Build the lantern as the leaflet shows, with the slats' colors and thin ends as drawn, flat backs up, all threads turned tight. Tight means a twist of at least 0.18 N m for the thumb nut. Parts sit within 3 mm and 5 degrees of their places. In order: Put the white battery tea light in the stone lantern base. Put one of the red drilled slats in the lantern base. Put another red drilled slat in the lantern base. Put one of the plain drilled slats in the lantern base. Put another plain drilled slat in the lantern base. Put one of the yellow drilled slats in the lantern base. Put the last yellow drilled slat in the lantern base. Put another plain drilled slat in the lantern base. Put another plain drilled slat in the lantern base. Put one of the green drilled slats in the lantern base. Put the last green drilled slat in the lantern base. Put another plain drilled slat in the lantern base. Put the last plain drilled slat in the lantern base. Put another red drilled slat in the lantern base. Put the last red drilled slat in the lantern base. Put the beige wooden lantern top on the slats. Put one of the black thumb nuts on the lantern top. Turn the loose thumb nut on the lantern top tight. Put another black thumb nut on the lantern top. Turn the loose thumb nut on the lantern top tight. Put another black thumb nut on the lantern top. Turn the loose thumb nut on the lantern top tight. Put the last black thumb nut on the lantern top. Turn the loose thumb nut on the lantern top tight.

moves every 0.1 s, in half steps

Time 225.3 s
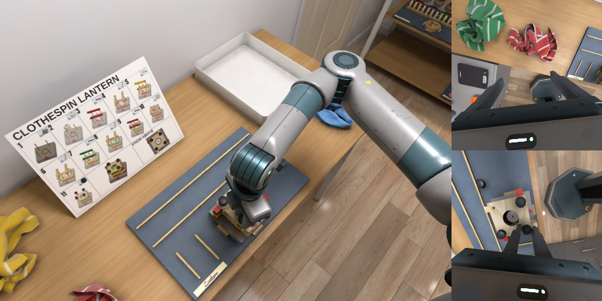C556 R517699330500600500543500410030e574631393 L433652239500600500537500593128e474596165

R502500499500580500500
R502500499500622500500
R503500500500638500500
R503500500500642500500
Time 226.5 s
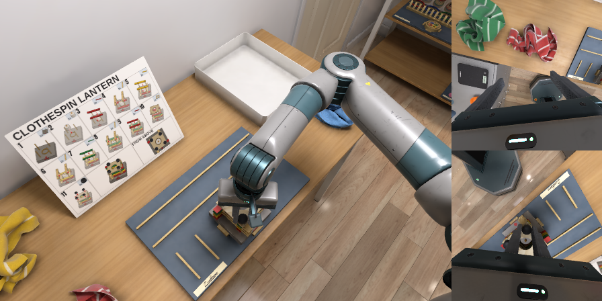C556 R517699330500600500401500516026e574633393 L433652239500600500537500593128e474596165

R503500500500642500500
R502500499500642500500
R502500499500642500500
R502500499500642500500e495500497
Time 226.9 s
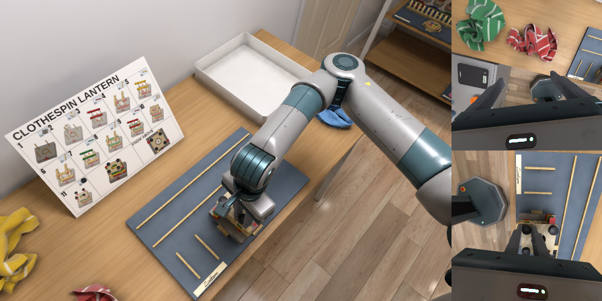C556 R517699330500600500437500578026e574633393 L433652239500600500537500593128e474596165

R502500499500642500500
R502500499500642500500
R503498500500642500500
R503498500500640500500
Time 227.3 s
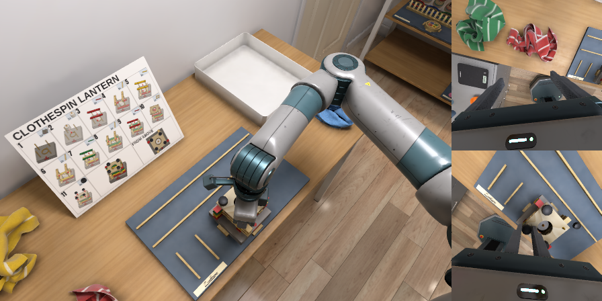C556 R517699330500600500525500597026e574633393 L433652239500600500537500593128e474596165

R503498500500640500500e499504498
R502498499500642500500
R502498499500642500500
R502498499500642500500e497500500
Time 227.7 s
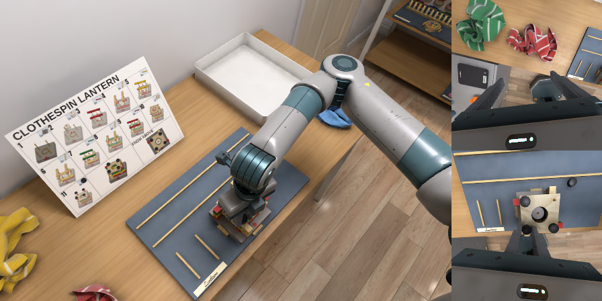C556 R517699330500600500583500556026e574634393 L433652239500600500537500593128e474595165

R502498499500642500500
R502498499500640500500
R502498499500608500500
R502498499500564500500
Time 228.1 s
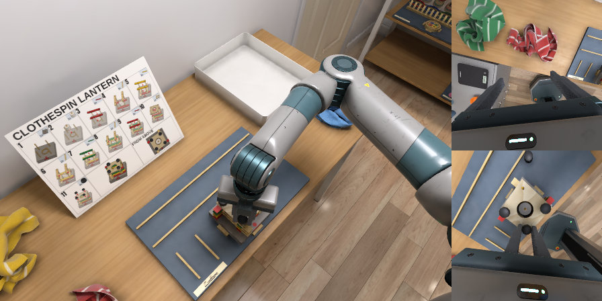C556 R517699330500600500597500478026e574634393 L433652239500600500537500593128e474596165

hold
hold
hold
R503498500500452500510
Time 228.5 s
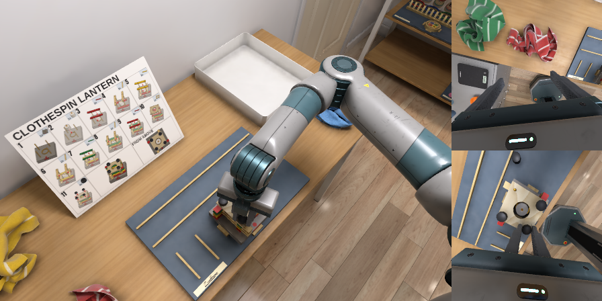C556 R517699330500600500592500460026e574635393 L433652239500600500537500593128e474596165

R503498500500404500508
R503498500500366500500e500496500
R502498499500356500500
R502498499500354500500
